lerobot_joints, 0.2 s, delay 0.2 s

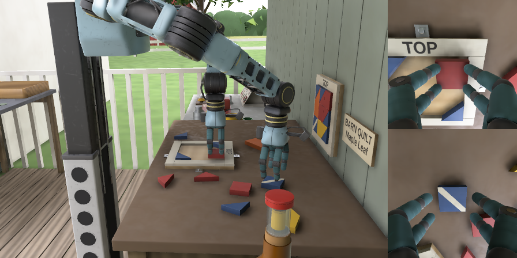R joints 70 33 -106 69 -98 59 -26, 517 -218 51, 0 0 -100, -40 -92 0, 59, tips 18 -38 131, 19 37 131, -19 37 131, -19 -37 131. L joints 70 3 -115 85 -110 64 1, 350 -47 54, 0 0 -100, -1 -100 0, 34, tips 19 25 130, 19 -26 130, -19 -25 131, -19 25 130. Torso joints 895. Base. Camera 365 -1113 446, -8 95 -29, 100 7 -3
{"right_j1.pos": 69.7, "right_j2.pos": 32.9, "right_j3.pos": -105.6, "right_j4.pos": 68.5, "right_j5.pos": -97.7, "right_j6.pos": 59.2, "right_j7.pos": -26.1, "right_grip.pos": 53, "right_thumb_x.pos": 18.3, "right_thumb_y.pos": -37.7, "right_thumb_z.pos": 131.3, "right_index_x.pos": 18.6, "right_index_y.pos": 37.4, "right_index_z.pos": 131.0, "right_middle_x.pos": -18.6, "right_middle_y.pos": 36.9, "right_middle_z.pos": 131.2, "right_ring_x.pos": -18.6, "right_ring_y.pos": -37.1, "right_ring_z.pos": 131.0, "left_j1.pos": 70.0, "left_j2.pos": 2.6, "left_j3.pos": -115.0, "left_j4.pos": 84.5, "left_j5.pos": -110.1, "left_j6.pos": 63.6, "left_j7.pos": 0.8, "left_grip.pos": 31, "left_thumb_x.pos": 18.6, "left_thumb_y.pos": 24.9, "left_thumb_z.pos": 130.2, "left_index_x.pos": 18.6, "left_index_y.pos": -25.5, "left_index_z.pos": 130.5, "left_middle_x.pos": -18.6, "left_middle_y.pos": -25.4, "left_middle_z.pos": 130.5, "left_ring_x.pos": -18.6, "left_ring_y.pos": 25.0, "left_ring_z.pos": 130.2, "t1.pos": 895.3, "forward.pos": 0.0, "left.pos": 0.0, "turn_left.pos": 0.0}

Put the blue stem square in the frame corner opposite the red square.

{"right_j1.pos": 69.0, "right_j2.pos": 32.4, "right_j3.pos": -105.7, "right_j4.pos": 67.5, "right_j5.pos": -97.7, "right_j6.pos": 58.5, "right_j7.pos": -26.4, "right_grip.pos": 53, "right_thumb_x.pos": 18.3, "right_thumb_y.pos": -37.5, "right_thumb_z.pos": 131.3, "right_index_x.pos": 18.6, "right_index_y.pos": 37.6, "right_index_z.pos": 131.5, "right_middle_x.pos": -18.6, "right_middle_y.pos": 37.5, "right_middle_z.pos": 131.8, "right_ring_x.pos": -18.6, "right_ring_y.pos": -37.0, "right_ring_z.pos": 131.6, "left_j1.pos": 69.7, "left_j2.pos": 2.5, "left_j3.pos": -115.2, "left_j4.pos": 84.1, "left_j5.pos": -110.2, "left_j6.pos": 63.4, "left_j7.pos": 0.6, "left_grip.pos": 17, "left_thumb_x.pos": 18.6, "left_thumb_y.pos": 16.8, "left_thumb_z.pos": 128.2, "left_index_x.pos": 18.6, "left_index_y.pos": -11.7, "left_index_z.pos": 126.4, "left_middle_x.pos": -18.6, "left_middle_y.pos": -11.5, "left_middle_z.pos": 126.4, "left_ring_x.pos": -18.6, "left_ring_y.pos": 11.0, "left_ring_z.pos": 126.1, "t1.pos": 895.3, "forward.pos": -0.1, "left.pos": -0.1, "turn_left.pos": 0.0}
